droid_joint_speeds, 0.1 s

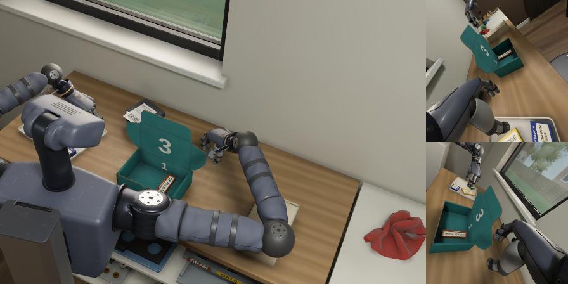R joints 75 93 -67 120 110 -49 -20, 449 -321 1007, 15 14 -98, 72 67 21, 45, tips 15 17 124, 24 77 125, 6 77 125, -10 40 66, -21 39 59. L joints 71 44 -64 85 105 -78 -53, 551 166 919, 0 0 -100, 0 100 0, 68, tips 15 -5 125, 24 -88 126, 7 -88 125, -10 -40 66, -21 -39 59. Torso joints 632. Base. Camera -668 -455 2160, 71 8 -70, 20 -98 8

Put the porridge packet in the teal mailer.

[0.00, 0.00, 0.00, 0.00, 0.00, 0.00, 0.00, 0.53, 0.000, 0.000, 0.000, 0.000, 0.000, 0.000, 0.000, 0.000, 0.000, 0.000, 0.000, 0.000, 0.000, 0.000, 0.000, 0.05, -0.07, 0.06, -0.53, 0.01, -0.10, -0.22, 0.18, 0.000, 0.023, 0.000, 0.000, -0.020, 0.000, 0.000, -0.018, 0.000, 0.000, 0.000, 0.000, 0.000, 0.000, 0.000, 0.000, 0.000, 0.000, 0.00]
